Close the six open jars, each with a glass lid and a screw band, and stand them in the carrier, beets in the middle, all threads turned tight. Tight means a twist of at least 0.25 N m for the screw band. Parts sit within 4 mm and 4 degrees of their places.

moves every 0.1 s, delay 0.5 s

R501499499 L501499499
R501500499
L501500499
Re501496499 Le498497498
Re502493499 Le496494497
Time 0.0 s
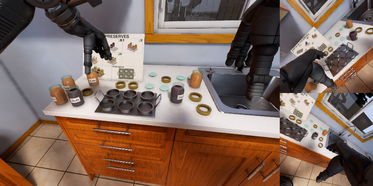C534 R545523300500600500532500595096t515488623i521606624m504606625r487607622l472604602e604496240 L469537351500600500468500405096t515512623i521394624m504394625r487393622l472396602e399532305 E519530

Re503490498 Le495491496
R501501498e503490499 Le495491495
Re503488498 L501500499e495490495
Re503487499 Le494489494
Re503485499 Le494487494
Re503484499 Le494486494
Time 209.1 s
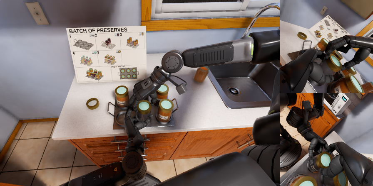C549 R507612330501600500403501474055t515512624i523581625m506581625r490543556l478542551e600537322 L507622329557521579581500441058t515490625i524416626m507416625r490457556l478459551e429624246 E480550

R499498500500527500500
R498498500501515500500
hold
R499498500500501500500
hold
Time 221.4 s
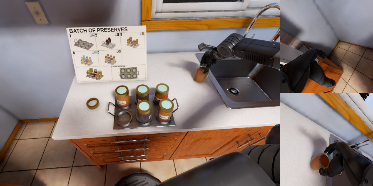C549 R594616398499600500517500599052t515512625i524579626m507579626r490540566l478539559e620546304 L362596291500600500593500463086t515504624i524403625m507402625r490460566l478461560e369556204 E480550

R498484500t502535491i498480496m500480494r500500497l501500498
R488477498l501500498
R474473496500501500500i498481496r500500497l500500498
R458473494r500500497l500500498
R448473494500502500500
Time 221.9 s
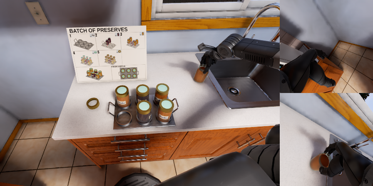C549 R594615398500600499517501599049t516514625i524578625m506579625r490540563l479539557e621546304 L362596291500600500593500463086t515504624i524403625m507402625r490460566l478461560e369556204 E480550

R442477493r499501498l500501498
R442478493500502500500
R442480492500502500500
R443480490500502500500r500501499l500501499
R443481486500502500500
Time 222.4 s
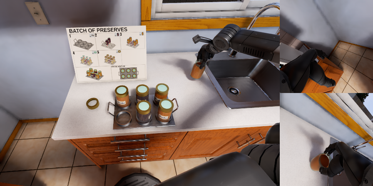C549 R580605396499600500519501598049t515514625i524577625m506578625r491540559l479539554e618543306 L362596291500600500593500463086t515504624i524403625m507402625r490460566l478461560e369556204 E480550

R443481483e472484521
R446481478500502500500t502536490r500501499l500501499e472481518
R448480474
R451482468500502500500
R454482464
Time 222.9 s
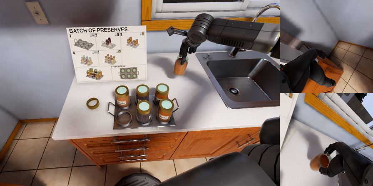C549 R552595392500600500522500598049t515514625i524577625m506578625r490541557l478541552e608538317 L362596291500600500593500463086t515504624i524403625m507402625r490460566l478461560e369556204 E480550

R457483459500502500500e473484511
R459483457e471483510
R461484455499502500500e469480508
R462485454499502500500e467477506
R463485454e463477505
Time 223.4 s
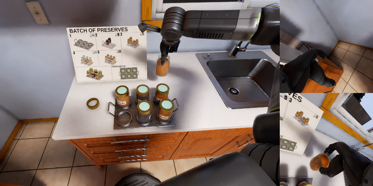C549 R527588379500600500525500597049t515514625i524577625m506578625r490542556l478542551e595530325 L362596291500600500593500463086t515504624i524403625m507402625r490460566l478461560e369556204 E480550

R463484454500502500500e460478504
R464488454e457484504
R463492453500502500500e453486503
R464505455e451494504
R467518459499502500500e448500503
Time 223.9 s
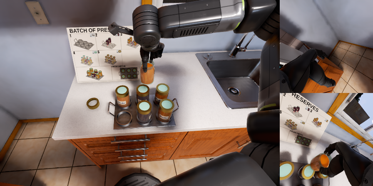C549 R507581357500600500528500596049t515514625i524577625m506578625r490542556l478542551e579520329 L362596291500600500593500463086t515504624i524403625m507402625r490460566l478461560e369556204 E480550

R475535468e456512506
R483546477499502501500e462521507
R492550488500502501500e473526508
R497546494500502501500e480526507
R501535498e488521505
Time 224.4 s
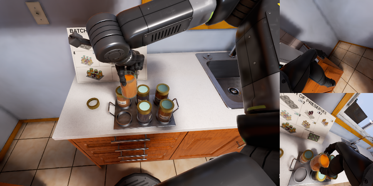C549 R489581336500600500531499595049t515514625i524577625m506578625r490542556l478542551e556515331 L362597291500600500593500463086t515504624i524403625m507402625r490460566l478461560e369556205 E480550

R501523499e493514503
R501511499e495507501
hold
hold
R502498500
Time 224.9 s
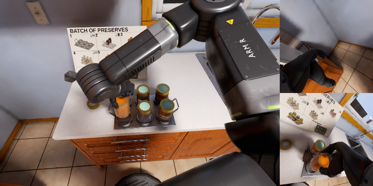C549 R484604329500600500534500594049t515514625i524577625m506578625r490542556l478542551e543527334 L362597291500600500593500463086t515504624i524403625m507402625r490460566l478461560e370556205 E480550

hold
hold
hold
R503498499
hold
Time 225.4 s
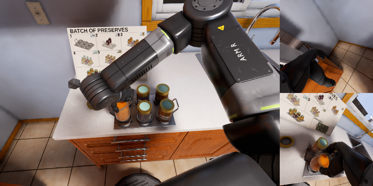C549 R484607329500600500534500594049t515514625i524577625m506578625r490542556l478542551e542529334 L362597291500600500593500463086t515504624i524403625m507402625r490460566l478461560e370556205 E480550

hold
R502497500
hold
hold
R501501497
R502504496
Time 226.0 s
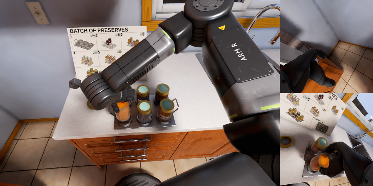C549 R484607329500600500534500594049t515514625i524577625m506578625r490542556l478542551e542529334 L362597291500600500593500463086t515504624i524403625m507402625r490460566l478461560e370556205 E480550

R502507496
R502508498
R501510499500501500500
R501512499
R501512499
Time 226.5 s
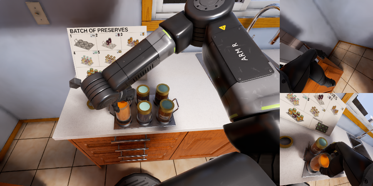C549 R484607329500600500534500594049t515514625i524577625m506578625r490542556l478542551e542529334 L362597291500600500593500463086t515504624i524403625m507402625r490460566l478461560e369556205 E480550

R502509500
R502504500
hold
hold
R501501498t501518497i499491499m500490498
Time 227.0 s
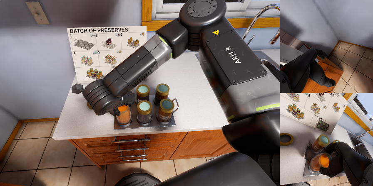C549 R485613328500600500535500594049t515514625i524577625m506578625r490542556l478542551e541532335 L362597291500600500593500463086t515504624i524403625m507402625r490460566l478461560e370556205 E480550

R501500498t500499500i500499500m500499500
Ri500501500m500501500
R501499498t500499500i500502500m500501500
R501492499t500499500i500502500m500502500
R501483500t500498500i500502500m500502500
R503476504t500493500i500508500m500508500r500500503l501498502e507483497
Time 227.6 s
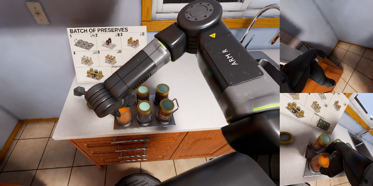C549 R485615329500600500535500594049t515514625i524577625m506578625r490542556l478542551e540534335 L362597291500600500593500463086t515504624i524403625m507402625r490460566l478461560e369556205 E480550

R507475509t500489500i499513500m500514500r500499504l500499502
R513477523t500486500i499515500m500516500r500497505l501498506
R519481535m500509500r500499506l500500504
R522485542i500504500l500499502
R521488540t501499500r500501503l500500502
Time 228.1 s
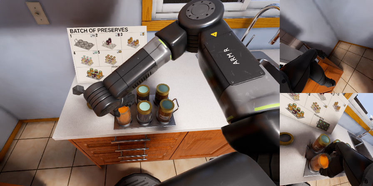C549 R485611328500600500535500594056t515511625i524581626m507582626r490542556l478542551e542531335 L362597291500600500593500463086t515504624i524403625m507402625r490460566l478461560e370556205 E480550

R517491532r500500502
R512494522t500501500e514496498
R506497511l500500502
Rr500500501
hold
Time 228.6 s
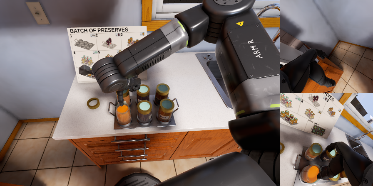C549 R492602343500600500535501594087t514495625i523598626m507598626r490541564l478540556e557526335 L362596292500600500593500463086t515504624i524403625m507402625r490460566l478461560e369556205 E480550

R502499499l501499501
hold
B500499497
R501499499500499500500 B501496489
B501491477
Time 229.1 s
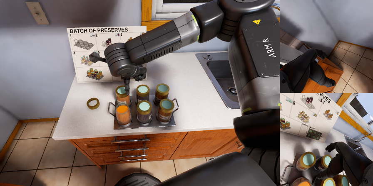C549 R495600351500600500535500594086t515496625i524597626m507598626r490540566l478540559e561525334 L362597291500600500593500463086t515504624i524403625m507402625r490460566l478461560e369556204 E480550

R502499501500500500500 B502486464
R504500501 B502481452
R504500501 B503477441
B503474433
B503472426
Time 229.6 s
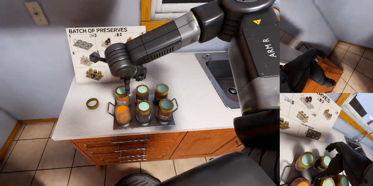C549 R496600351500600500534500594086t515496625i524597626m507598626r490540566l479539560e563525334 L362597292501600500593500463086t515504624i524403625m507402625r490460566l478461560e370556207 E480550

L501499499 B503471423
B503469419
B503469418
B502469420
B502471425
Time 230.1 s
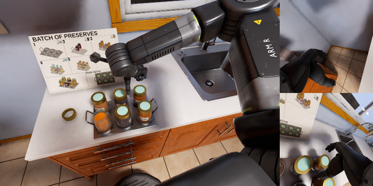C549 R496600351500600500534500594086t515496625i524597626m507598626r490540566l479539560e566525333 L363597292500600500593500463086t515504624i524403625m507402625r490460566l478461560e370556209 E480550

B503473430
B503477439
B502480447
B502484458
B501489471
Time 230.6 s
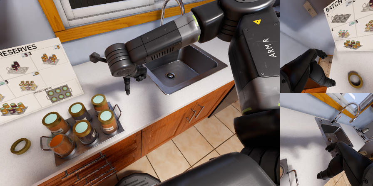C549 R496600351500600500534500594086t515496625i524597626m507598626r490540566l479539560e565525333 L362597291500600500593499463086t515504624i524403625m507402625r490460566l478461560e370556208 E480550

B501494483
B501498492
B503498490
B506495479
B510491465
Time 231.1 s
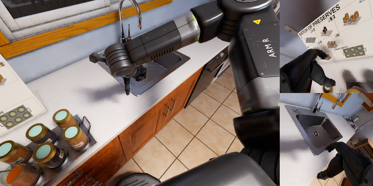C549 R495600351500600500534500594086t515496625i524597626m507598626r490540566l479539560e562525333 L362597291500600500593500463086t515504624i524403625m507402625r490460566l478461560e369556205 E480550

B514487453
B517484442
B519482434
B520481427
B521480422
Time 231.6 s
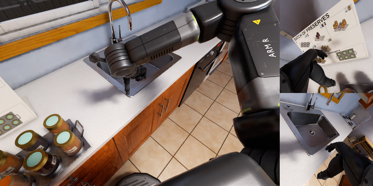C549 R495600351501600500534500594086t515496625i524597626m507598626r490540566l479539560e564525335 L362597292501600500593500463086t515504624i524403625m507402625r490460566l478461560e370556209 E480550

B522479420
B522479419
B522478420
B521480424
B520481430
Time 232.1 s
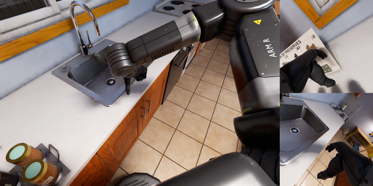C549 R496600351500600500534500594086t515496625i524597626m507598626r490540566l479539560e565525334 L362597292500600500593500463086t515504624i524403625m507402625r490460566l478461560e369556210 E480550

B518484436
B515486447
B512489457
B509492470
B505496482
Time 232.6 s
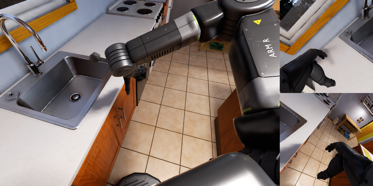C549 R496600351500600500534500594086t515496625i524597626m507598626r490540566l479539560e564525333 L362597291500600500593500463086t515504624i524403625m507402625r490460566l478461560e369556209 E480550

hold
hold
hold
hold
hold
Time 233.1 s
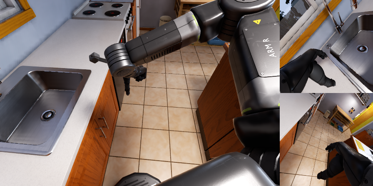C549 R495600350500600500534500594086t515496625i524597626m507598626r490540566l479539560e561525333 L362597291500600500593500463086t515504624i524403625m507402625r490460566l478461560e369556204 E480550

hold
hold
hold
hold
E501500
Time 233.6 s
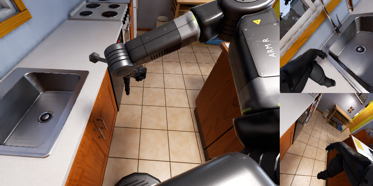C549 R495600351500600500534500594086t515496625i524597626m507598626r490540566l479539560e561525335 L362597292500600500593500463086t515504624i524403625m507402625r490460566l478461560e370556205 E480550

E510499
E531498
E559495
E591492
E619489
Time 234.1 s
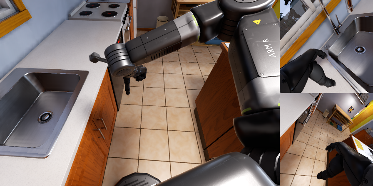C549 R495600351500600500534500594086t515496625i524597626m507598626r490540566l479539560e561525334 L362597292500600500593500463086t515504624i524403625m507402625r490460566l478461560e369556205 E480550

E643488
E661486
E670485
E671485
E664486
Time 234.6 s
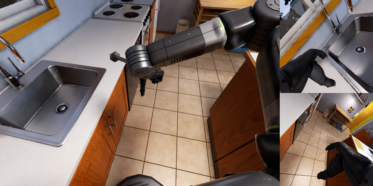C548 R525600349500600500557500582086t515496625i524597626m507598626r490540566l479539560e585526316 L381597325500600500580500441086t515504624i524403625m507402625r490460566l478461560e367557239 E494549

E649487
E627489
E599491
E566494
hold
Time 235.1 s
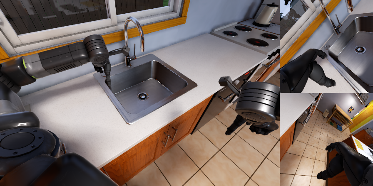C544 R605602293500600500599500513086t515496625i524597626m507598626r490540566l479539560e621527227 L491598384500600500510500400086t515504624i524403625m507402625r490460566l478461560e417558337 E542544

hold
hold
hold
hold
hold
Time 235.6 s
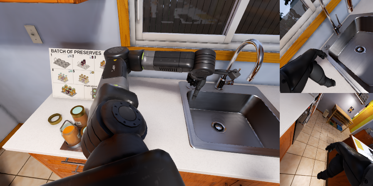C541 R622603227500600500590500457086t515496625i524597626m507598626r490540566l479539560e600528163 L576599365500600500454500411086t515504624i524403625m507402625r490460566l478461560e489559366 E575541

hold
Lt514513497i497501501m497495500r500501505l501500504
Lt513518495r499499507l501499506
Lt513518494i498500501r498499507l499499506
Lt512514493i499497500r498498508l498499507
Lt512508494i500495499r499497508l499498507
Lt514505495i500493498r500497508l499498507
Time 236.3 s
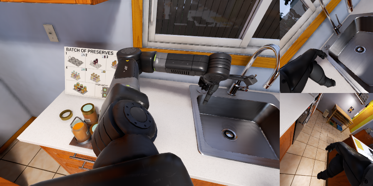C541 R622603223500600500589500454086t515496625i524597626m507598626r490540566l479539560e597528160 L580599363500600500451500413089t518506624i523403626m506401625r490460567l479461561e493559367 E577541

Lt513503495i500494498r500496508l499497507
Lt511501497r500495508l499496506
Lt512501495i500498499r500495507l500496506
Lt511501495r500494507l500495506
Lt511502494r500494507l500495506
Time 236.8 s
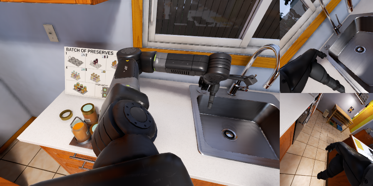C541 R622603223500600500589500454086t515496625i524597626m507598626r490540566l479539560e597528160 L580599363500600500451500413096t540527615i521399626m504397625r488457580l477459572e493559367 E577541

Lt509500496r500493507l500494506
Lt508499497r500493506l500494505
Lt509499496r500492506l500493505
Lt512499493r500492506l500493505
L500498497t513501491r500494505l500492504
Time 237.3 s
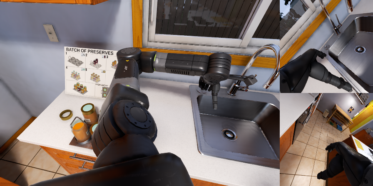C541 R622603223500600500589500454086t515496625i524597626m507598626r490540566l479539560e597528160 L580599363500600500451500413096t559527609i521398625m504397625r488449592l476453582e493559367 E577541

Lt512501490r500496504l500493504
L500498497t512500490r500497504l500495503
L499498498t510501490r500498504l500497503
Lt509500491r500498504l500497503
Lt510499490r500497503
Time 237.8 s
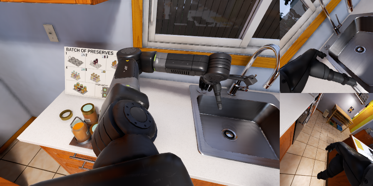C541 R622603223500600500589500454086t515496625i524597626m507598626r490540566l479539560e597528160 L580599363500600500451500413096t576522602i521398625m504397625r488438602l476442590e493559367 E577541

L497500502501499500500t509498490r500497503l500497503
L492502507501496501500t510498488r500497503l500497502
L485506514502492503500t509500487r500497503l500497502
L478509522504488504500t507498490r500497503l500497502
L473512529506485506500t508498487r499497503l500498502
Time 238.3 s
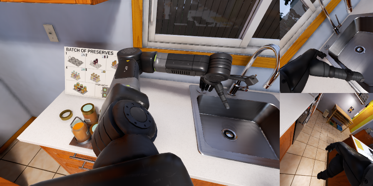C541 R622603223500600500589500454086t515496625i524597626m507598626r490540566l479539560e597528160 L581599362500600500451500413096t593518589i521398625m504397625r488434609l476435595e494559367 E577541

L470513533506483506500t507498487r499497503l500498502
L469513533506482506500t506497489r500497503l500497502
L469512533506482506500t506497488r500497503l500497502
L469513533507481507500t505496489r500497503l500497502
L470513533507482507500t505496488r500496502l499497502
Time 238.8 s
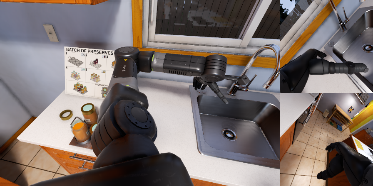C541 R622603223500600500589500454086t515496625i524597626m507598626r490540566l479539560e597528160 L573603371495600504464502407096t607511573i521398625m504397625r488428614l476431599e490558367 E577541

L471513532506482506500t504497487r500496502l501496502
L470513533506482506500t504496488r500496502l502496501
L470514533506482506500t503495488r500496502l503496501
L470514534507482507500t502496488r500496502l503496501
L471513533507483507500t502498490l503496501
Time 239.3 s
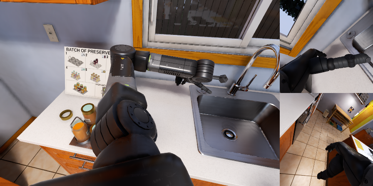C541 R622603223500600500589500454086t515496625i524597626m507598626r490540566l479539560e598528160 L557610388481598511494510401091t617503555i521398625m504397625r488423618l473426603e486557366 E577541

L470513533506483507500t501498494l503496501
L469513534506482506500l502495500
L470513533506482506500l502495500
L469512533507482506500l502495500
L468511532507483506500l502496500
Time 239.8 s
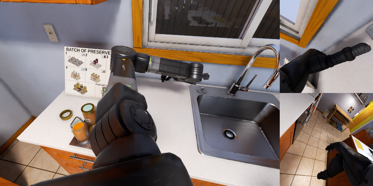C541 R622603223500600500589500454086t515496625i524597626m507598626r490540566l479539560e598528160 L542617405467594512523520405082t622495537i521398625m504397625r488417621l472419605e487558366 E577541

L467510532506485506500l502496500
L466510532505488505500l502495499
L464509531503492503500l501495499
L459507531502496501500l501495499
L458505529l501496499
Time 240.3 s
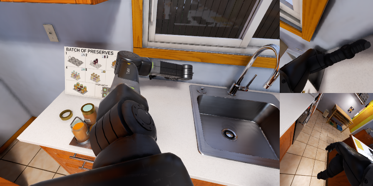C541 R622603223500600500589500454086t515496625i524597626m507598626r490540566l479539560e597528160 L526624422454588509548533418082t623495534i521398625m504397625r488416622l472411606e491564366 E577541

L460502525501500500500l501496499
L466500519l501496499
L475498512l501496499
L485498507l500495498
L493498502l500494497
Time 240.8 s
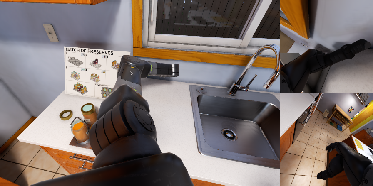C541 R622603223500600500589500454086t515496625i524597626m507598626r490540566l479539560e597528160 L508629438449586506556539427082t623495534i521398625m504397625r488416622l472404605e492566365 E577541

hold
hold
hold
Lt499503498i501492497r500505500
Lt499505497i501493497
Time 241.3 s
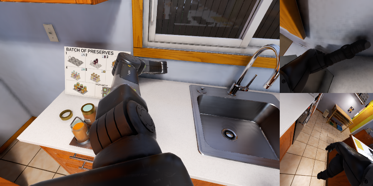C541 R622603223500600500589500454086t515496625i524597626m507598626r490540566l479539560e598528160 L497629444449586507556539427082t623495534i521398625m504397625r488416622l471396602e489565366 E577541

Li501492497
Lt500502499r500502500
hold
hold
hold
hold
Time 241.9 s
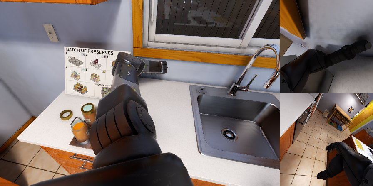C541 R622603223500600500589500454086t515496625i524597626m507598626r490540566l479539560e598528160 L497629444449586507556539427087t622498532i521394624m504397625r488420622l471394601e489564366 E577541

hold
L491499500499501499500
L482501501498501499500
L470503502497501498500
L464507503495502497500
L458509505495503496500
L458511505495503496500
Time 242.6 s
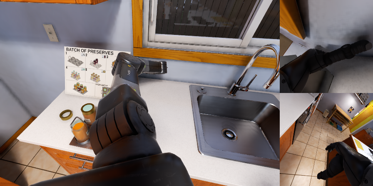C541 R622603223500600500589500454086t515496625i524597626m507598626r490540566l479539560e597528160 L496629444449586507556539426089t622497532i522389622m504397625r488422622l471394601e488564366 E577541

L463511504496502497500
L472511503
L483512501
L491513500
L497513499
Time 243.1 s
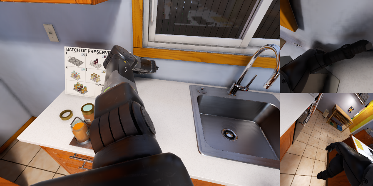C541 R622603223500600500589500454086t515496625i524597626m507598626r490540566l479539560e598528160 L479634446454589502554530422089t622497532i522389622m504397625r488422622l471394601e482557365 E577541

L499511499
L500508499
L500503499
L503500498
L506499497
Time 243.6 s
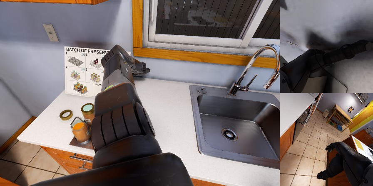C541 R622603223500600500589500454086t515496625i524597626m507598626r490540566l479539560e598528160 L470640447455589501554528421089t622497532i522389622m504397625r488422622l471394601e482559365 E577541

L510499496
L514499495
L519498494
L523498493
L527498492
